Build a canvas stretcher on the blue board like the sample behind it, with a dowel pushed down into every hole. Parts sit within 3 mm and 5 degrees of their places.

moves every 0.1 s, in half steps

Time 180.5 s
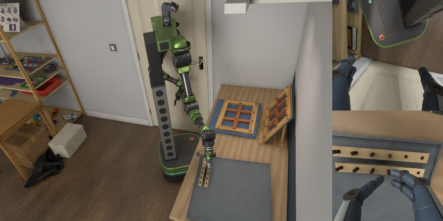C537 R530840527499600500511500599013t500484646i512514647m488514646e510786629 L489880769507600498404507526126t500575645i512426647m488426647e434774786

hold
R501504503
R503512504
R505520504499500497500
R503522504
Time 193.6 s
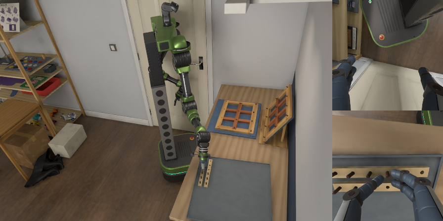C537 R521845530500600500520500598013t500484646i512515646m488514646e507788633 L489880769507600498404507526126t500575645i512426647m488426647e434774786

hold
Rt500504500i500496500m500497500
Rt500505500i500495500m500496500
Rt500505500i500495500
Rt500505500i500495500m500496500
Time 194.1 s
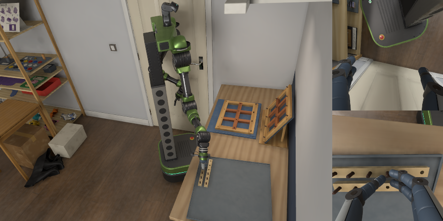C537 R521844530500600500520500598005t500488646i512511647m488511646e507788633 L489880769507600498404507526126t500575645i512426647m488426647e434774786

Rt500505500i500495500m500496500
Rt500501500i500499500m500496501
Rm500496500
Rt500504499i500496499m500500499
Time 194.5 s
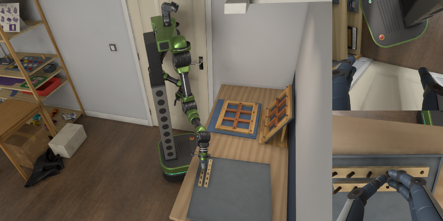C537 R521844531500600500520500598001t500490646i512510647m488507647e507788633 L489880769507600498404507526126t500575645i512426647m488426647e434774786

Rt500507497i500494498m500498498
Rt500509496i500492497m500497498
R499496502
R499486502i500491496
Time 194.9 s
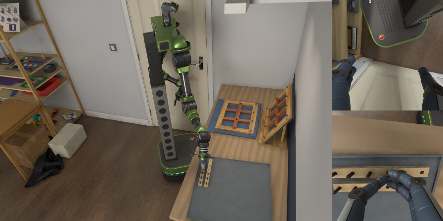C537 R521844531500600500520500598000t500493645i512510647m488504645e507788633 L489880769507600498404507526126t500575645i512426647m488426647e434774786

R500470500
R502456501
R505444507
R521438530500496500500
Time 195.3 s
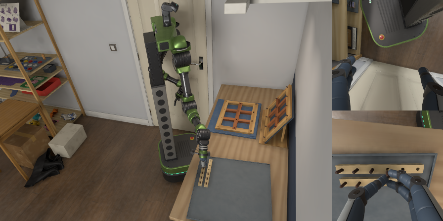C537 R521838531500600500520500598000t500493645i512510647m488504645e507788633 L489880769507600498404507526126t500575645i512426647m488426647e434774786

R538436559500494500500
R558454586502490501500
R571476604502488501500
R578492614504486502500
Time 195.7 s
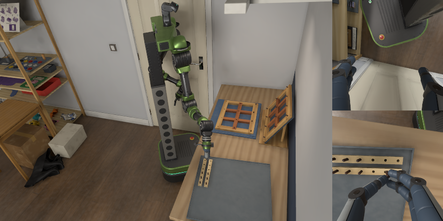C537 R530830543499600500515500599000t500493645i512510647m488504645e507790642 L489880769507600498404507526126t500575645i512426647m488426647e434774786

R580498615504486502500
R578500614504486502500
R578500614502486501500
R578500614503484499500
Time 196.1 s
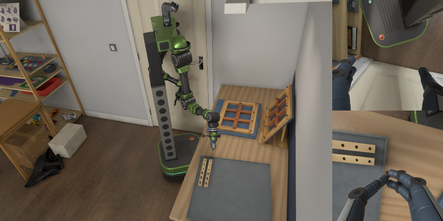C537 R543830563498600501506499600000t500493645i512510647m488504645e505792654 L489880769507600498404507526126t500575645i512426647m488426647e434774786

R578500614504486500500
R579500612504486500500t500505498i500490496
R579500612504486502500
R579500612502486501500
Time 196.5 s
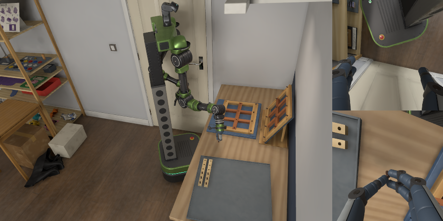C537 R557830583497600502498498600000t500493645i512509647m488504645e501792661 L489880770507600498404507526126t500575645i512426647m488426647e434774786

R579500612503486499500
R579500612504486500500
R579500612504486500500
R579500612504486502500
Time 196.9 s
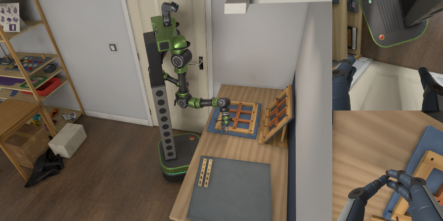C537 R571830603497600503489497599000t500493645i512509647m488504645e499792662 L489880770507600498404507526126t500575645i512426647m488426647e434774786

R579500612504486502500
R580500613504486500500
R580500613504486500500
R580500613504486500500
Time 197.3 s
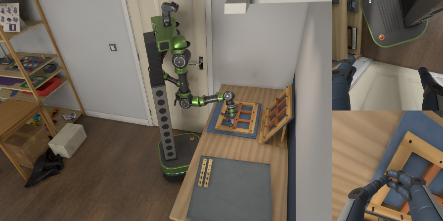C537 R585830623495600504481495598000t500493645i512509647m488504645e503792661 L489880770507600498404507526126t500575645i512426647m488426647e434774786

R579500612502486501500
R579500612503486499500
R577500607504486500500
R561508588504488500500
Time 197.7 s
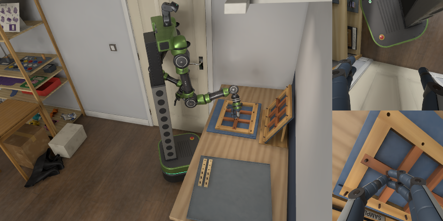C537 R599830642495600505472494596000t500493645i512509647m488504645e513791661 L489880770507600498404507526126t500575645i512426647m488426647e434774786

R545514562
R523514534502496501500
hold
R501502503
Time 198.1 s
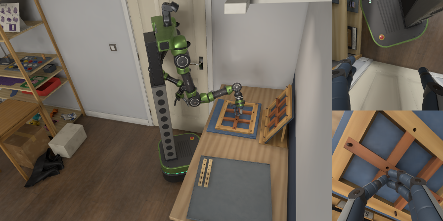C537 R605832651494600505469493595000t500493645i512509647m488504645e518791662 L489880770507600498404507526126t500575645i512426647m488426647e434774786

hold
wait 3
R496498498
hold
hold
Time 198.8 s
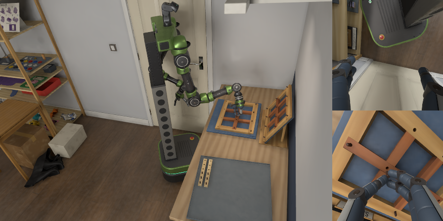C537 R605832651494600506469493595000t500493645i512509647m488504645e518791662 L489880770507600498404507526126t500575645i512426647m488426647e434774786

R498500499
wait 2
R500514500
R499526502501500503500i500489495
R499532502
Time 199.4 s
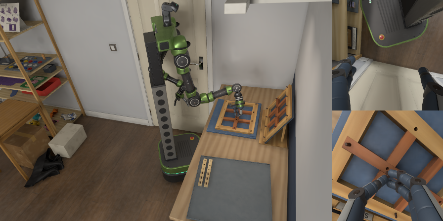C537 R605834651493600506469492595000t500493645i512509647m488504645e518791662 L489880770507600498404507526126t500575645i512426647m488426647e434774786

R499528502501500503500
R499522502
R499518502
hold
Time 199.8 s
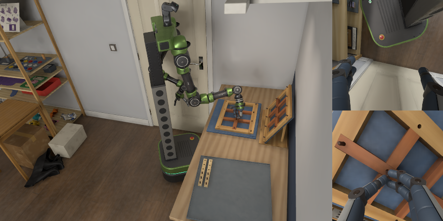C537 R605839651492599506469492595000t500493645i512509647m488504645e518791662 L489880770507600498404507526126t500575645i512426647m488426647e434774786

R498506499
hold
hold
hold
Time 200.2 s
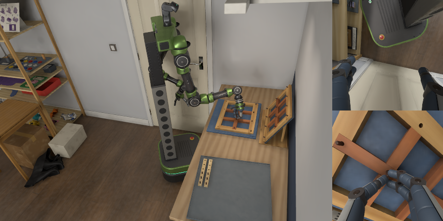C537 R605840651492599506469492595000t500493645i512509647m488504645e518791662 L489880770507600498404507526126t500575645i512426647m488426647e434774786

R497506501
R497512501
R497516501
R500516500
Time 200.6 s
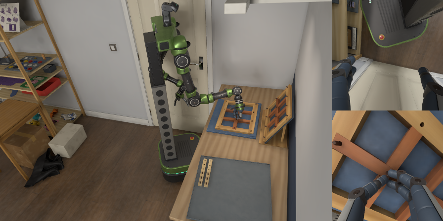C537 R605841651492599506469492595000t500493645i512509647m488504645e517791662 L489880770507600498404507526126t500575645i512426647m488426647e434774786

R500512500
hold
hold
Rt500503499i500492497
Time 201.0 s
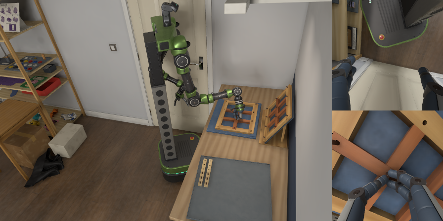C537 R605843651492600506469492595000t500493645i512509647m488504645e517791662 L489880770507600498404507526126t500575645i512426647m488426647e434774786

Rt500501500i500497499m500499500
Rt500499500i500501500m500501500
Rt500498500i500502500m500503500
Rt500496500i500503499m500504500
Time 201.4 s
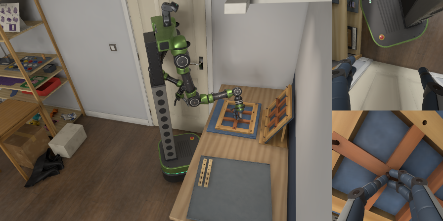C537 R605843651492600506469492595000t500493645i512512648m488506645e517791662 L489880770507600498404507526126t500575645i512426647m488426647e434774786

Rt500495500i500503499m500505500
Rt500492501i500504499m500506501
R498500499t500491501i500502500m500506501
R498498499t500491502
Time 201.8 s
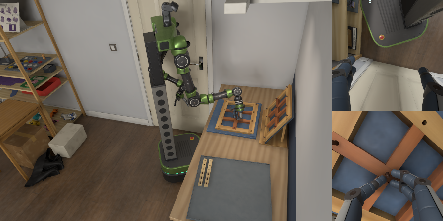C537 R605843651492600506469492595009t500487644i512515647m488512646e517791662 L489880770507600498404507526126t500575645i512426647m488426647e434774786

R498484499t500491502i500499500m500503501
R497468496t500493502
R488452479500502500500t500498501
R475444456500504500500t500503500
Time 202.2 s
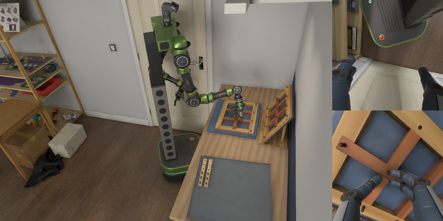C537 R604837649492600506469492595017t500480646i512515647m488514646e517791661 L489880770507600498404507526126t500575645i512426647m488426647e434774786

R455458424500506500500
R439478401498508499500
R431494386498510499500
R428500380496512498500t500501500
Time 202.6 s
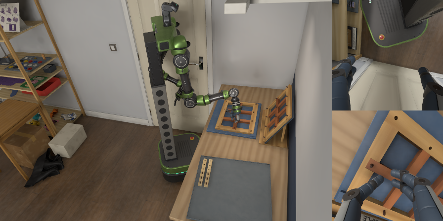C537 R594833632493600506474492596013t500484646i512515647m488514646e510792660 L489880770507600498404507526126t500575645i512426647m488426647e434774786

R428500380496512498500
R429500381496512498500
R429500381496510498500
R429500381496510498500
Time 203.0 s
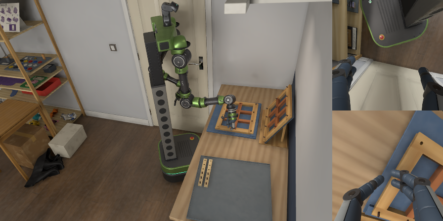C537 R582833611495600506481493598013t500484646i512515647m488514646e504792660 L489880770507600498404507526126t500575645i512426647m488426647e434774786

R429500381496512498500
R431500382496512498500
R431500382496512498500
R431500382496510498500
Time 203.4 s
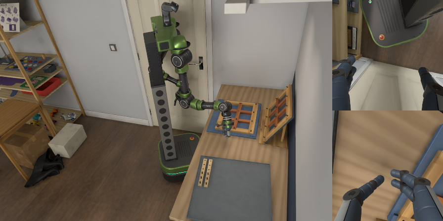C537 R570834590496600505488495599013t500484646i512515647m488514646e503792659 L489880769507600498404507526126t500575645i512426647m488426647e434774786

R429500381496510498500
R429500381496512498500
R429500381496512498500
R431498382496512498500
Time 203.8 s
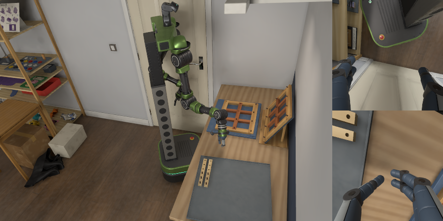C537 R557834569498600504495496600013t500484646i512515647m488514646e507792654 L489880769507600498404507526126t500575645i512426647m488426647e434774786

R431498382496510498500
R429500381496512500500
R429500381496512500500
R429500381496512498500
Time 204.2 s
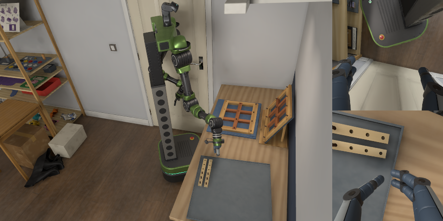C537 R545834548499600503502497600013t500484646i512514647m488514646e510790644 L489880769507600498404507526126t500575645i512426647m488426647e434774786

R431500382496510498500
R430500383496510498500
R430502383496510500500
R434506390496512498500
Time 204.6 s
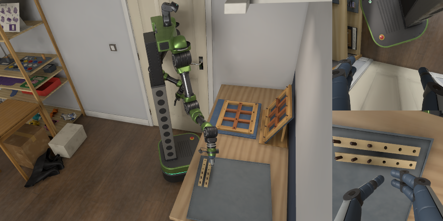C537 R533834527500600501508499600013t500484646i512514647m488514646e511786629 L489880769507600498404507526126t500575645i512426647m488426647e434774786

R449524417
R469538449496506498500
R486534480
hold
